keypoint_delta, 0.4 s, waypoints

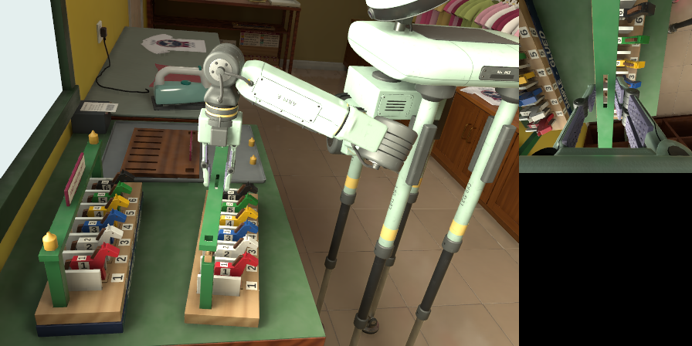R -42 481 786, 0 100 0, 100 0 1, 30. Base. Camera 1524, 5 50 86, 99 -10 0

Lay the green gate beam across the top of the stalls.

R500512501511501501490500501 B500500500
